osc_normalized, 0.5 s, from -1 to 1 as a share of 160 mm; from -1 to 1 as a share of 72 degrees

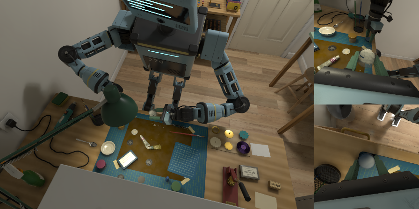R 373 -214 777, -1 -1 -100, -51 86 -1, 45. L 386 11 869, 0 -91 -42, -100 0 0, 42. Base. Camera 901 153 1760, -55 -13 -83, -27 96 3

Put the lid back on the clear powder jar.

[0.002, 0.005, 0.146, 0.003, -0.001, 0.000, 0.37, 0.000, 0.000, 0.000, 0.000, 0.000, 0.000, 0.41, 0.000, 0.000, 0.000]
